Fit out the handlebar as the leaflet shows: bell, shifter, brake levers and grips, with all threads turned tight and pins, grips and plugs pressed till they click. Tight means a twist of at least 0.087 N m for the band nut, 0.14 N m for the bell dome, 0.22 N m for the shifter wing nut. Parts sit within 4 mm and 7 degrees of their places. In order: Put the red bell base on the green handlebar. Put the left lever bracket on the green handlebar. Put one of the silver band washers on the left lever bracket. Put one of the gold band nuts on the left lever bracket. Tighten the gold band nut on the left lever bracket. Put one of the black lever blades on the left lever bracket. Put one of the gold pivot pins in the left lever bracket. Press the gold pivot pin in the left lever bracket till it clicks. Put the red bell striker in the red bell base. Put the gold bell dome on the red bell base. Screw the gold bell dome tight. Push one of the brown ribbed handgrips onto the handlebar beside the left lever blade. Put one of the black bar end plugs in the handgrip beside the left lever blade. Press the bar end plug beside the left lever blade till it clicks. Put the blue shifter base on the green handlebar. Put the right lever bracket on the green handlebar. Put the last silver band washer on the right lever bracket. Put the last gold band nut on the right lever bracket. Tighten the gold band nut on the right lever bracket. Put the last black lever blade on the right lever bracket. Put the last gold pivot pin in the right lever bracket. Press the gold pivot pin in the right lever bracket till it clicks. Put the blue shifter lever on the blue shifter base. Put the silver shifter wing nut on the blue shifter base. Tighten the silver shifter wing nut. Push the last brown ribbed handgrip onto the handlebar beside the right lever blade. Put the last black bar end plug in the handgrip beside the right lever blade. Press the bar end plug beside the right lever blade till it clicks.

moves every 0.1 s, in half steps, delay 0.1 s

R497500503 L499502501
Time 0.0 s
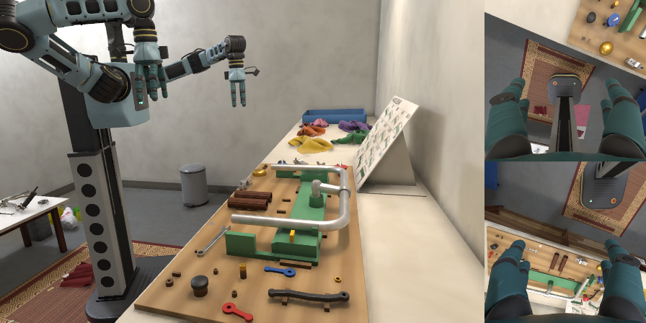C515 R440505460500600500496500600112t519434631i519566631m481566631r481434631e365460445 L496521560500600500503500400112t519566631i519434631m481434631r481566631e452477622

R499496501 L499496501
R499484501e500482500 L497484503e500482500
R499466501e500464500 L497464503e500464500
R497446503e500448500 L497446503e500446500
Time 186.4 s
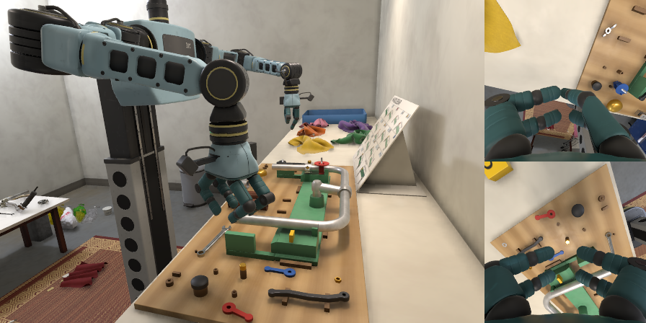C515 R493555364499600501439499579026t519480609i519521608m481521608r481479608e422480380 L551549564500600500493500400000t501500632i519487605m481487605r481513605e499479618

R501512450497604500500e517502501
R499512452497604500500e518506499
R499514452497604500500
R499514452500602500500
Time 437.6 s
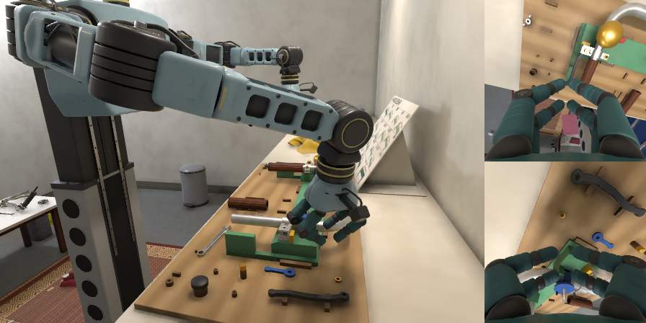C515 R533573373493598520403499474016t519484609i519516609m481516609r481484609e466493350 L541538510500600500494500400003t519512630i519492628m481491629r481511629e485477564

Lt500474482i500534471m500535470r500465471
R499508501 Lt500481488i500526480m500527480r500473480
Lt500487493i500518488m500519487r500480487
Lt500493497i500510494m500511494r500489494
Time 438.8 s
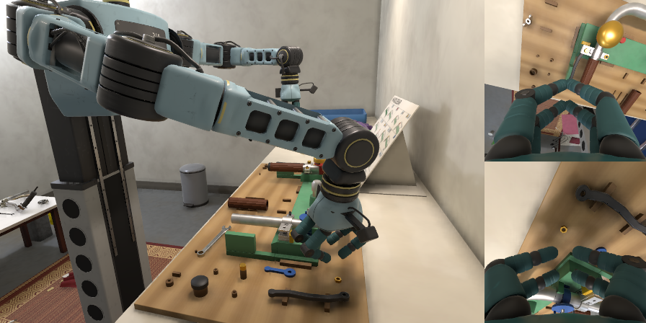C515 R534578370494598520404500472016t519484609i519516609m481516609r481484609e467496352 L541538510500600500494500400000t519507628i519497625m481496626r481506627e485477564

Lt500487492i500519486m500520486r500480486
Lt500493496i500511493m500512493r500488493
Lt500499500i500502499m500503498r500497498
Lt500505502i500494503m500494502r500505502
Lt500504502r500505502
R500506500 Lm500496502
R500514497500498500500 Lt500489495i500514492m500515492r500485492
R503526494500496500500 Lt500477486i500531478m500531478r500469478
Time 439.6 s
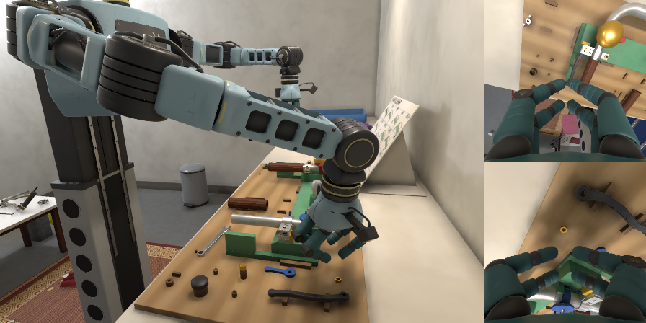C515 R534578370494598520404500472016t519484609i519516609m481516609r481484609e467496352 L541538510500600500494500400003t519512630i519492628m481491628r481511629e485477564

R503536492 Lt500474482i500534470m500535470r500465470
R503538494500496500500 Lt500481489i500526480m500527480r500473480
R500536494 Lt500487493i500518487m500519487r500481487
R499528499 Lt500493497i500510494m500511494r500489494
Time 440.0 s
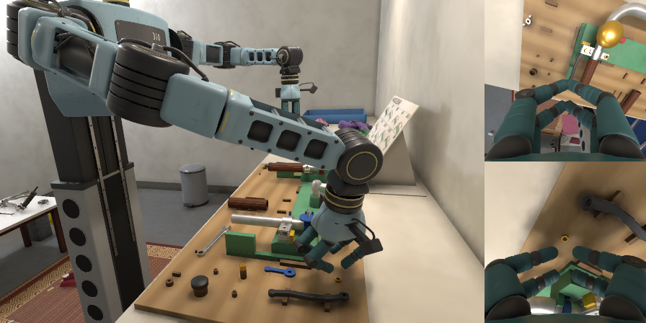C515 R535583369493598520405500470016t519484609i519516609m481516609r481484609e468499356 L541538510500600500494500400000t519507627i519498625m481496626r481506626e485477564

R499520501 Lt500500501i500501499m500502499r500498499
Lt500505503i500494503m500494503r500505503
Lt500504502
hold
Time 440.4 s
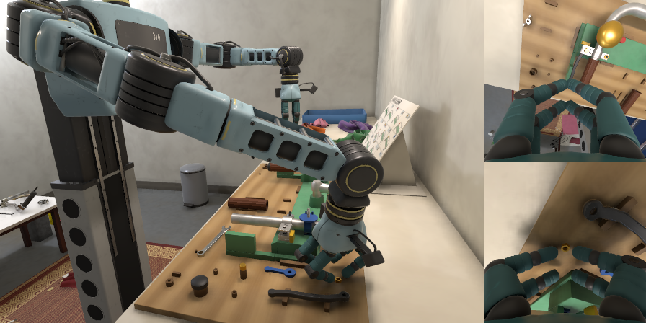C515 R535586368493598520405500469016t519484609i519516609m481516609r481484609e469501359 L541538510500600500494500400000t519509629i519495626m481494627r481508627e485477564

Lt500489494i500515492m500515492r500485492
Lt500477486i500531478m500531478r500469478
Lt500474482i500535470m500535470r500465470
Lt500481488i500526479m500527479r500473479
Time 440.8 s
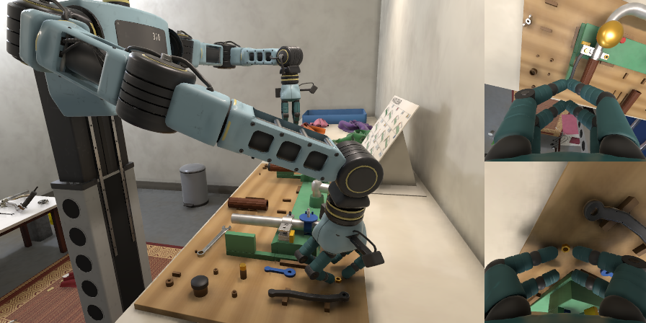C515 R535587368493598520405500469016t519484609i519516609m481516609r481484609e469501359 L541538510500600500494500400000t519507628i519497626m481496626r481506627e485477564

Lt500487493i500518487m500519487r500480487
Lt500493497i500510494m500511494r500489494
R497498503 Lt500499500i500501499m500502499r500498499
Lt500505503i500494503m500494503r500505503
Lt500504502r500505502
Lm500496502
Lt500489494i500515492m500515491r500485491
Lt500477486i500531478m500531477r500468478
